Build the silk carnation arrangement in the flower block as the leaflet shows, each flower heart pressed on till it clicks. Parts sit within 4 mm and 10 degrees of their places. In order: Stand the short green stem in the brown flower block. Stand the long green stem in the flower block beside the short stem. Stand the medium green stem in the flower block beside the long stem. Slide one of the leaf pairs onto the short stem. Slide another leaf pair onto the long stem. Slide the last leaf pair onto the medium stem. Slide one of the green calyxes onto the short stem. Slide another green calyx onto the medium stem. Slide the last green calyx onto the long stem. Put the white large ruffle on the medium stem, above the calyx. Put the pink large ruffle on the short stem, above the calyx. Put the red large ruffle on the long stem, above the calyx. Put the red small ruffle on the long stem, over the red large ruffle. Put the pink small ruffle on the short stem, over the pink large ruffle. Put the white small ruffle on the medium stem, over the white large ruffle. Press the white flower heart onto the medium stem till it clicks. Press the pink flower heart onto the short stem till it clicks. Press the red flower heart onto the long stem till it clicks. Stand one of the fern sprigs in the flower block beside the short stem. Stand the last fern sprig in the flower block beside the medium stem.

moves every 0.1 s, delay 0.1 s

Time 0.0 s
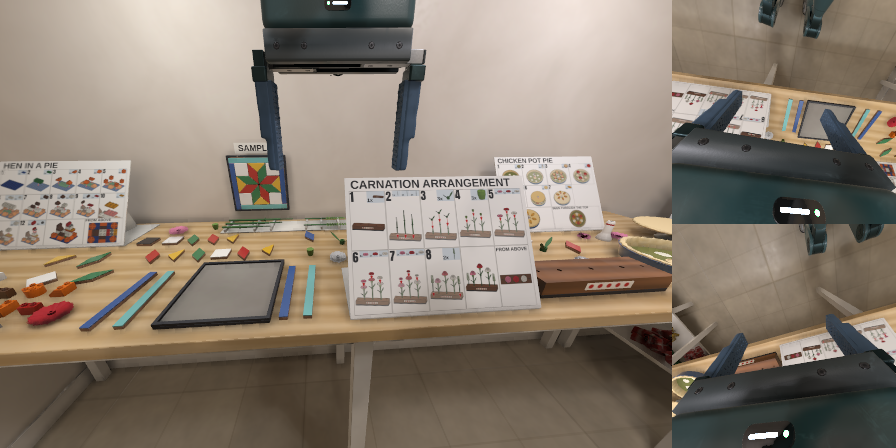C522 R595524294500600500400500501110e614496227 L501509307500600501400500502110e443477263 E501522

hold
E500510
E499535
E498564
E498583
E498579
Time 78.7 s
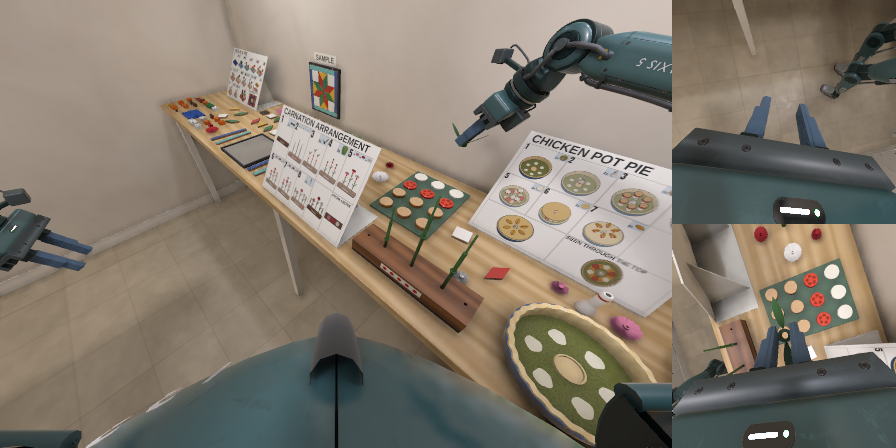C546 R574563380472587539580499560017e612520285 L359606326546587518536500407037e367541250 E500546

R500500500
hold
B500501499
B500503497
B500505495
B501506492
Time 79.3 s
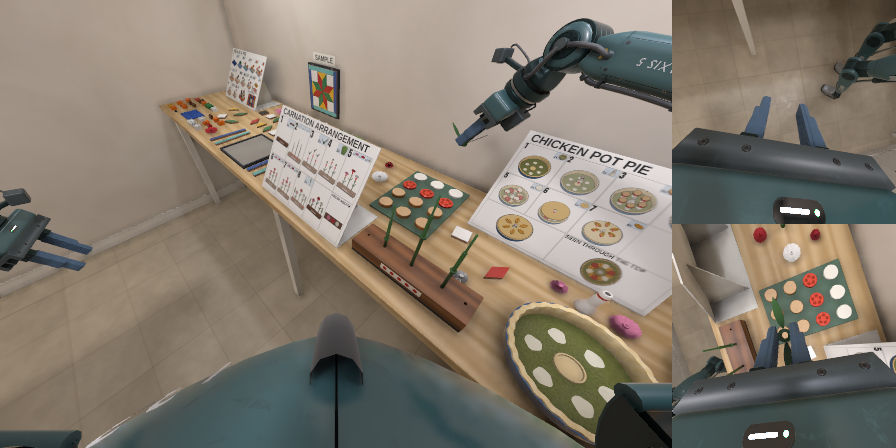C546 R574563380471587540580499560017e612520286 L359606326546587518536500407037e367541250 E500546

B501508490
B500510488
B500512486
B501514484
B501516482
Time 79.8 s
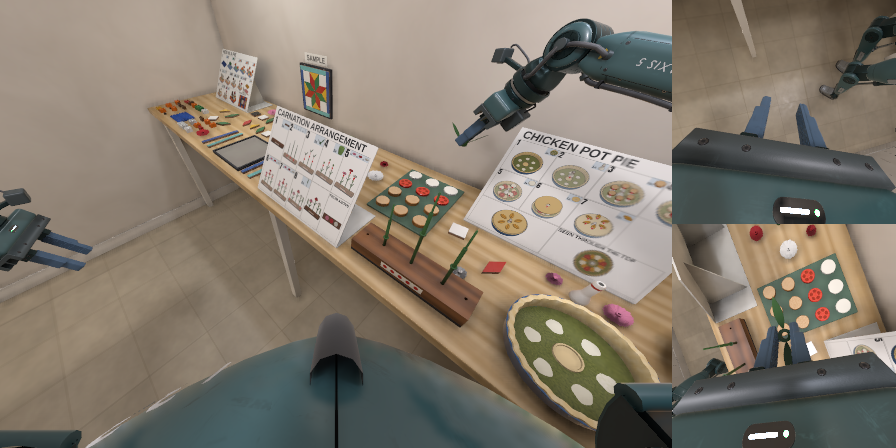C546 R574563380471587540580499560017e613520286 L359606326546587518536500407037e367541249 E500546

B501517480
B501519478
B501520476
B502522474
B502524472
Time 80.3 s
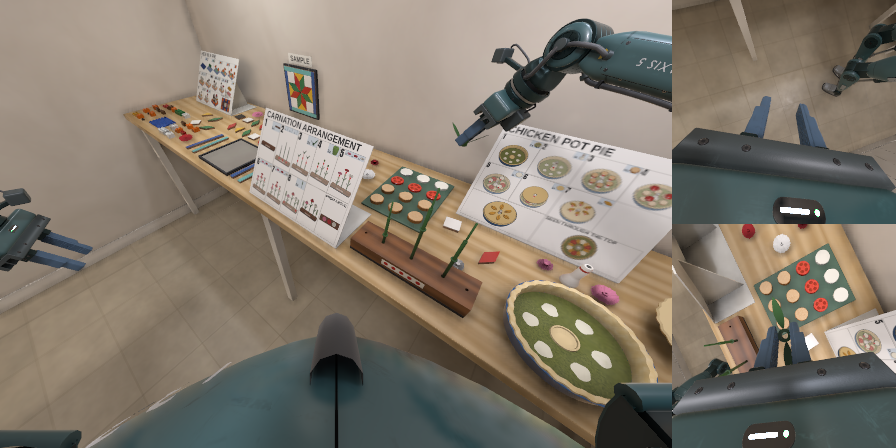C546 R574563380471587540580499560017e613520286 L359606326546587518536500407037e367541249 E500546

B502525470
B502526469
B502528468
B502530466
B502531464
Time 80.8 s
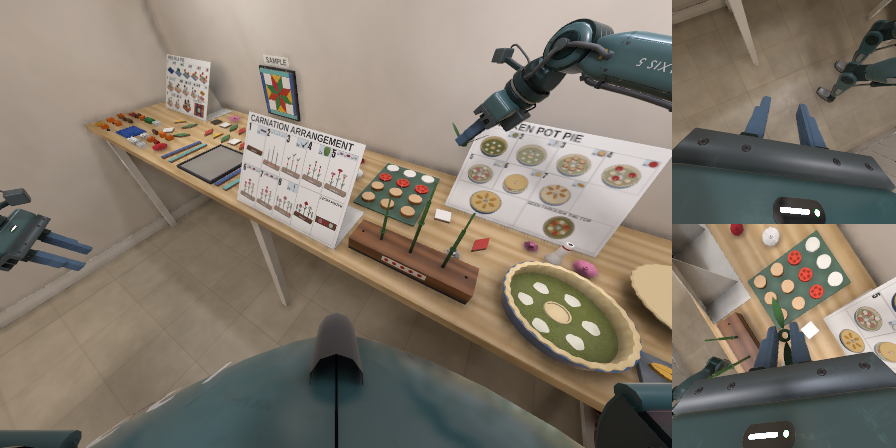C546 R574563380471587540580499560017e613520287 L359606326546587518536500407037e368541248 E500546

B502531462
B503533461
B503534460
B503535459
B503536458
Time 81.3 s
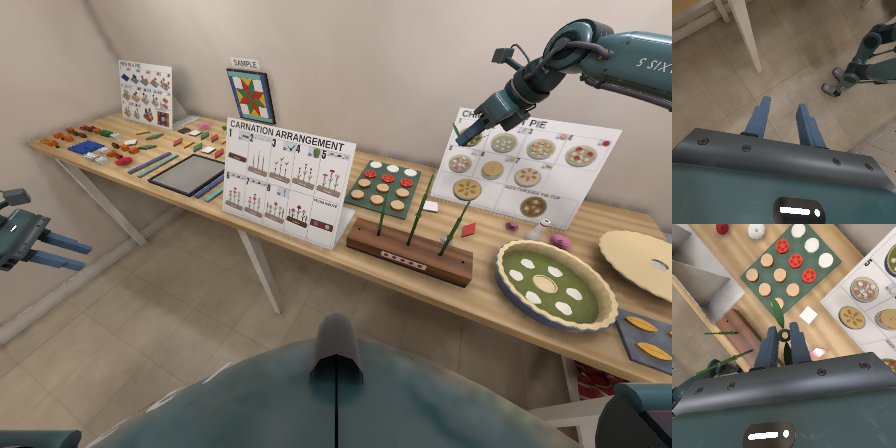C546 R574563380471587540580499560017e613520287 L359606326546587518536500407037e368541248 E500546

B503537457
B503537456
B503538455
B503538455
B503539454
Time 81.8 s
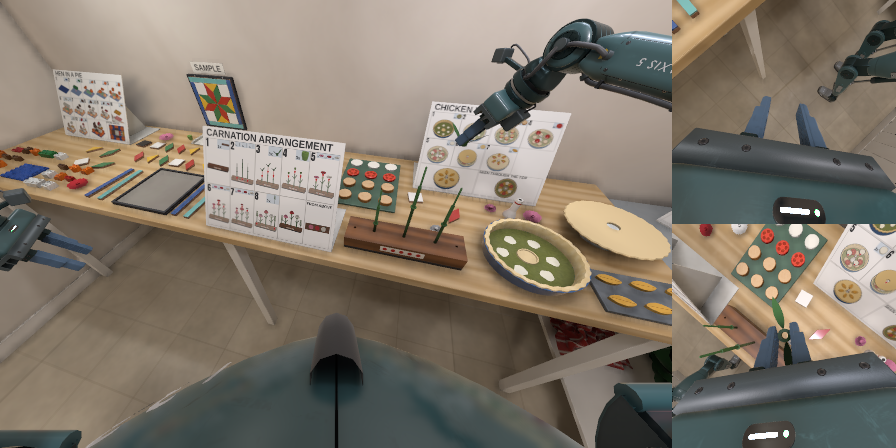C546 R574563380471587540580499560017e613520287 L359606326546587518536500407037e368541248 E500546

B503539454
B504540453
B504540453
B503541452
B503540453
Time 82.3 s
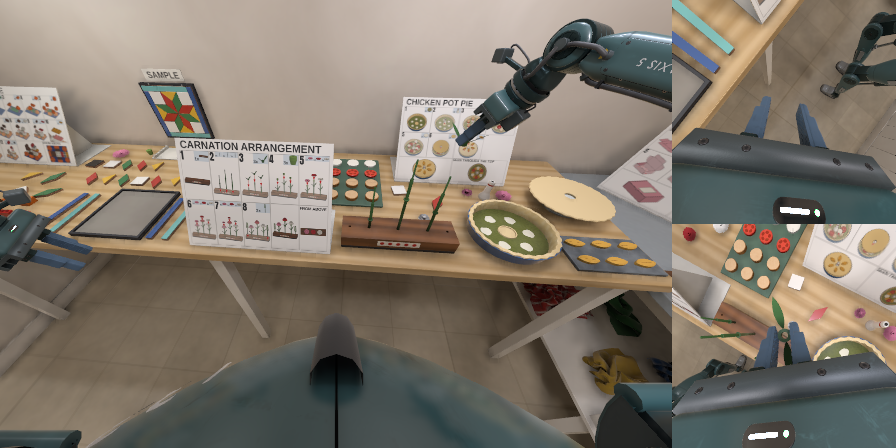C546 R574563380471587540580499560017e613520287 L359606326546587518536500407037e368541248 E500546

B504540453
B504540453
L500500501 B503540453
B503540453
B503539454
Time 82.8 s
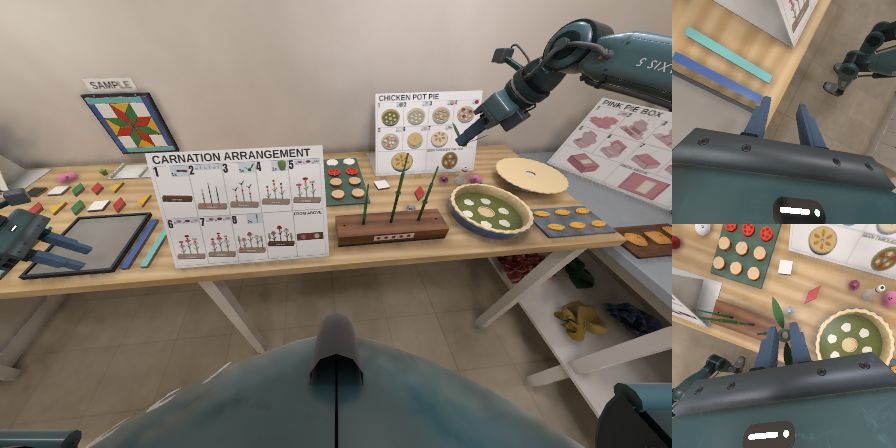C546 R574563380471587540580499560017e613520287 L359606326546587518536500407037e368541248 E500546

B503539454
B503538455
B504538456
B503537457
B503536457
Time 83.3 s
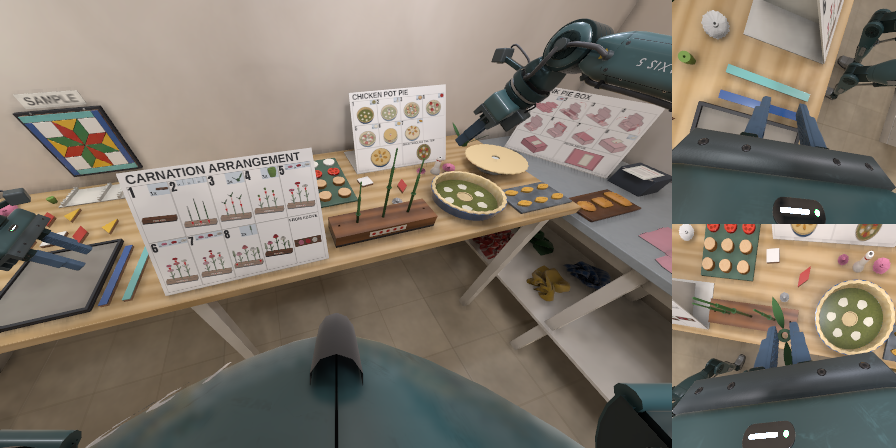C546 R574563380471587540580499560017e613520287 L359605326546587518536500407037e368541248 E500546

B503535458
B503534460
B502533461
B502532462
B503532463
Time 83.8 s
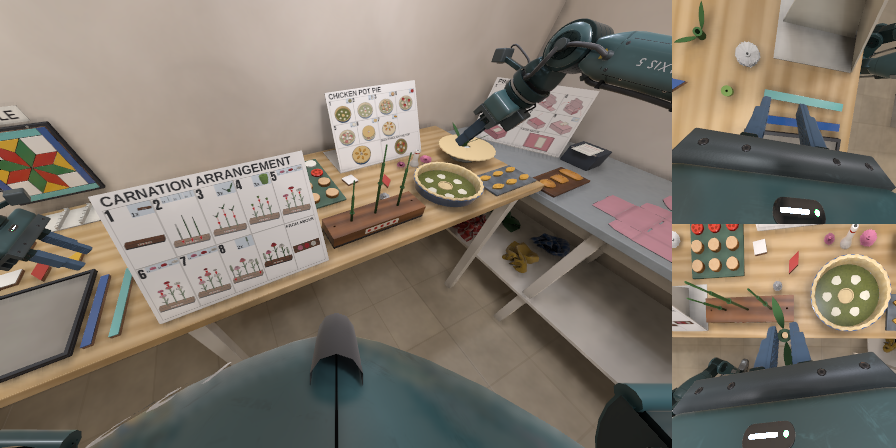C546 R574563380471587540580499560017e613520287 L359606326546587518536500407037e368541248 E500546

B503530465
B502528467
B502527468
B502526469
B501525471
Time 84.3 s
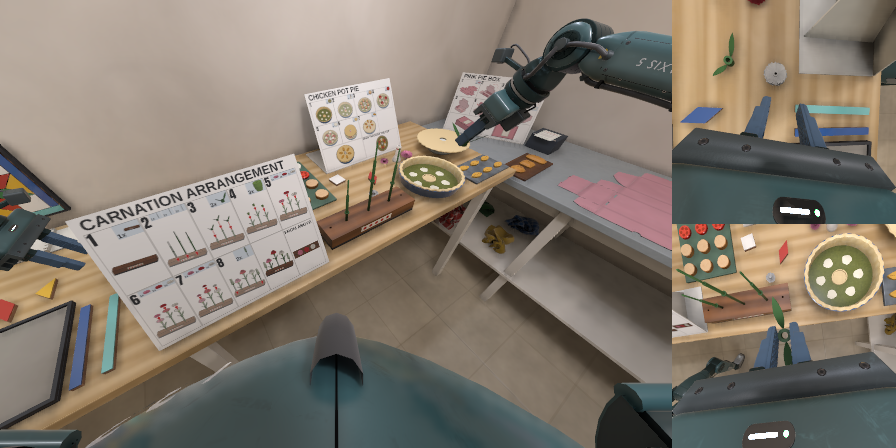C546 R574563380471587540580499560017e613520287 L359605326546587518536500407037e368541249 E500546

B501523473
B501521475
B501519477
B501518479
B501516481
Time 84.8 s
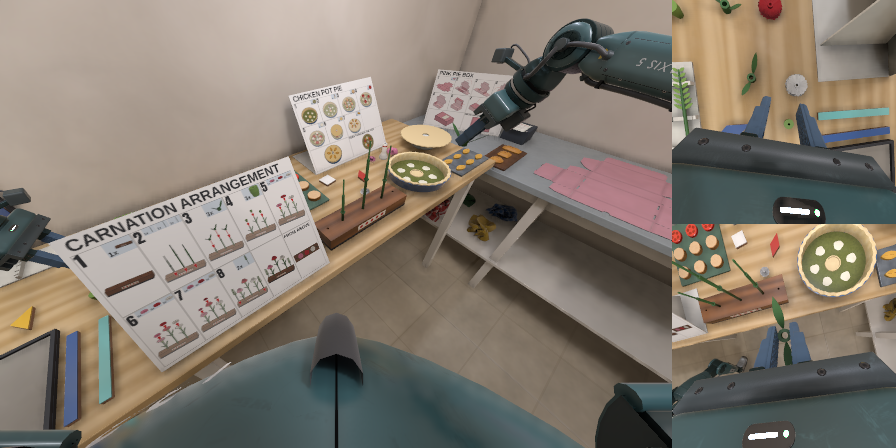C546 R574563380471587540580499560017e613520286 L359606326546587518536500407037e367541249 E500546

B501515483
B501513485
B501511487
B501509490
B500507492
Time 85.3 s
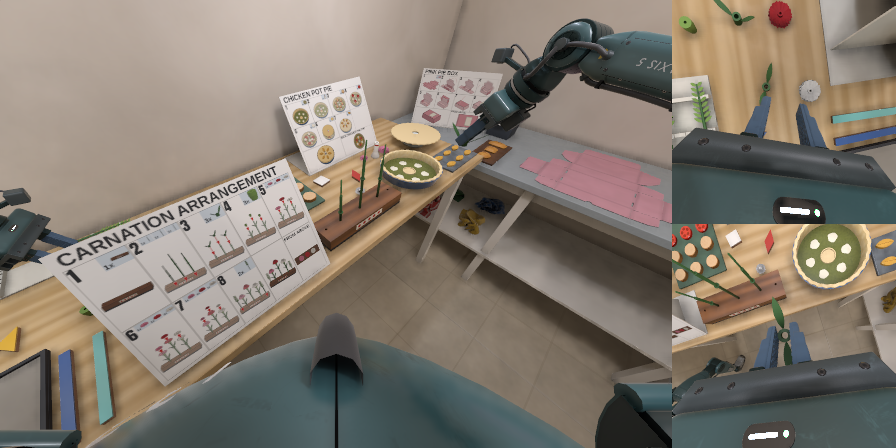C546 R574563380472587540580499560017e613520286 L359606326546587518536500407037e367541250 E500546

B500505494
B500504495
hold
hold
hold
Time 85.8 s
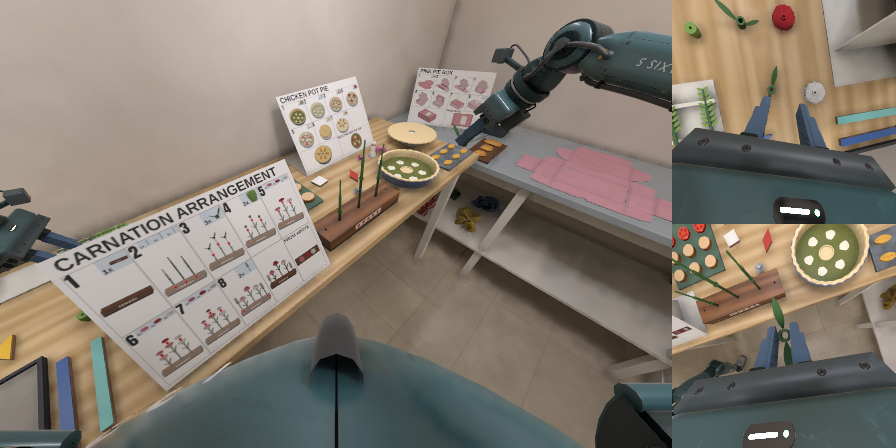C546 R574563380472587540580499560017e612520285 L359606326546587518536500407037e367541250 E500546

L500507503
L500515507500501500500
L501523512500502500500
L501527514500502500500
L500524512
